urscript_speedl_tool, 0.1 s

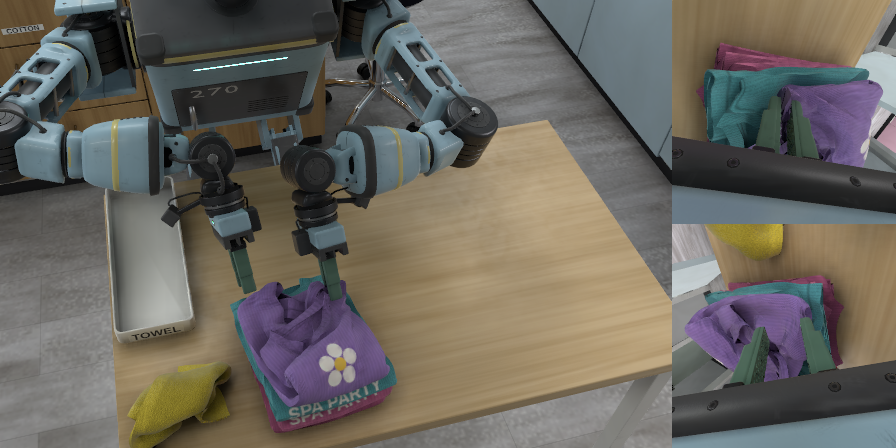R -136 933 702, 23 81 -54, -31 58 75, 34. L 4 966 710, 20 84 -51, 31 -55 -78, 8. Base. Camera 1828, 1 75 66, 100 -1 0

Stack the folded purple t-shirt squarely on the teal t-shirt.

speedl(in_tool([0.000, -0.109, 0.038, 0.48, -0.01, 0.00]), a=5) # right
rq_move(176) # right
speedl(in_tool([0.000, 0.000, 0.000, 0.00, 0.00, 0.00]), a=5) # left
rq_move(244) # left
set_base([0.000, 0.000, 0.00])
